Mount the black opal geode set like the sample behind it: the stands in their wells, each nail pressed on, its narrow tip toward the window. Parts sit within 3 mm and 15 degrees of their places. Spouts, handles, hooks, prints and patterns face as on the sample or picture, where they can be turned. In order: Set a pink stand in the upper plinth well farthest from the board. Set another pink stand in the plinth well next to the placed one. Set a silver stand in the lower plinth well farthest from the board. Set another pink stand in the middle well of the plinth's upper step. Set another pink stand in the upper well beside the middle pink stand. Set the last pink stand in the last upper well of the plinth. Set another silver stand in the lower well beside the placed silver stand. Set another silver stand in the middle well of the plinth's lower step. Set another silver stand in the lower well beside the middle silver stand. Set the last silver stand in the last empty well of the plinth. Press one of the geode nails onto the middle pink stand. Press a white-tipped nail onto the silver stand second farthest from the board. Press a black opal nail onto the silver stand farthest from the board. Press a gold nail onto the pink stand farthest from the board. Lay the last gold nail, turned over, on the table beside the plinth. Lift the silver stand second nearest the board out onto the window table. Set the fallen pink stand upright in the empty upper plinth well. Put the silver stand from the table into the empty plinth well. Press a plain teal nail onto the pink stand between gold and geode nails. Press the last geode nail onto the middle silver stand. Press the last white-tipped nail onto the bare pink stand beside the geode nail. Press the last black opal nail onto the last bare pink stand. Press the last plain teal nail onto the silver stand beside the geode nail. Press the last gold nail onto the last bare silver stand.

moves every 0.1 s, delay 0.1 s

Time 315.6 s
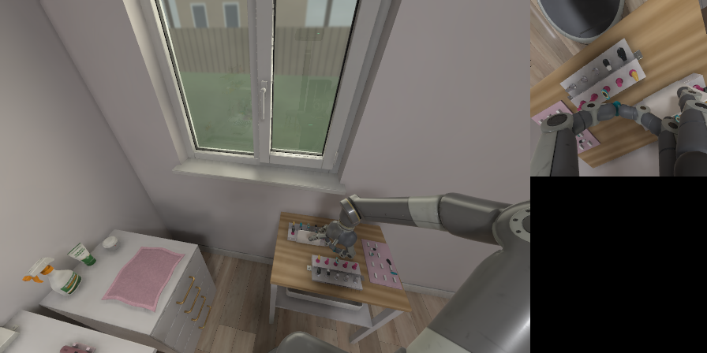C538 R575693354499600502428498570003t500484658i530604672m500510660r470595676e602558284

R494525497i500495503
R498513500i500493503r500499500
R500504500500500500500
hold
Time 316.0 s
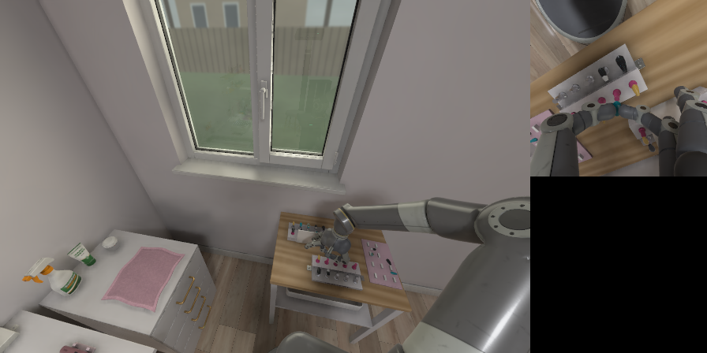C538 R573700354499600501427498568003t500484658i530597675m500510660r470594676e603562288

Ri500497501
hold
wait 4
R501510500500502500500t500512493i500501500m500481488
R501519500500503500500t500513492m500480486
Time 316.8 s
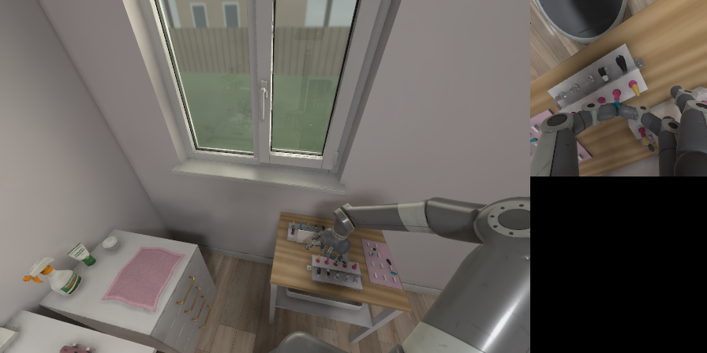C538 R573701354499600501428498569003t500484658i530595676m500510660r470595676e603563289

R500519500t500514492m500479486
R500514500i500499500
R500512499
R500513500
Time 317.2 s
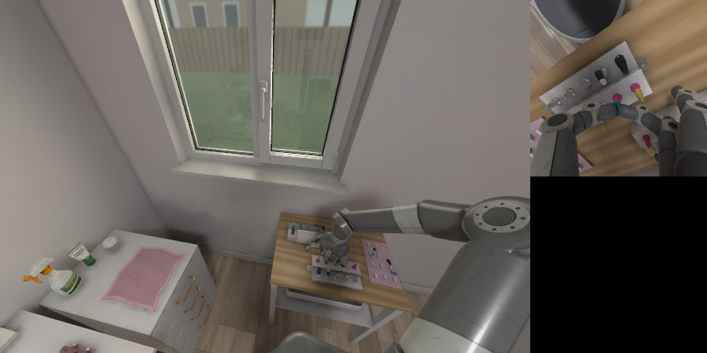C538 R573708354499600501429498570002t500484658i530595676m500510660r470595676e604566293

R500515499t500511494i500501500m500482490r500501500
R500517499t500509496i500504499m500485493r500503499
R500517499t500507498i500507497m500489496r500506497
R500515499t500504500i500509495m500492499r500509495
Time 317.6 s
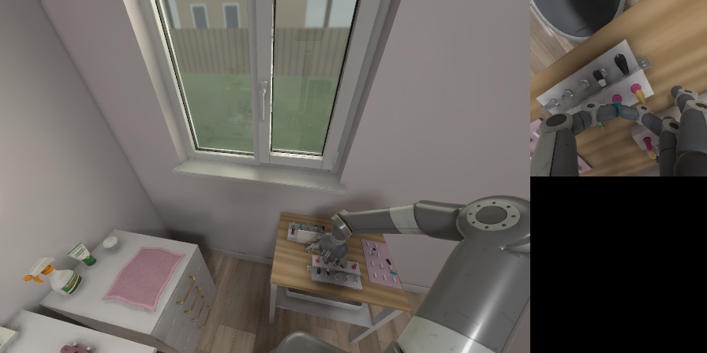C538 R573709355499600502429498570004t500484655i530597675m500511657r470596676e603567295

R499506499499499501500t500504502i500511494m500493501r500512493e505506500
R499498499499495501500i500511493r500512493
R500497498500482500500t500504501i500510494m500494500r500510494
R500498498500469500500
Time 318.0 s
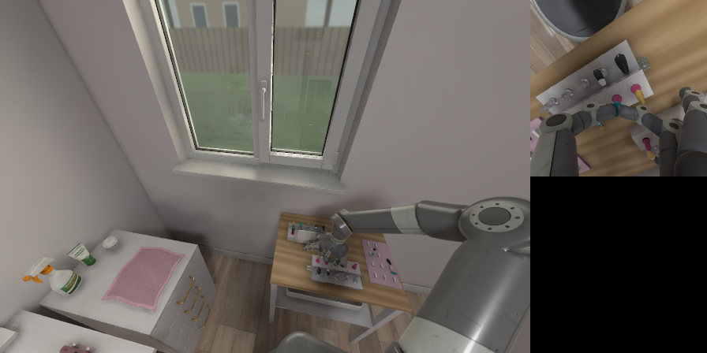C538 R573707354499600501421499561003t500484658i530610668m500510660r470611668e604567292

R500499498500467500500t500504498i500505497m500494497r500504497
R500501499500473501500
R499501499500484501500
R499502500
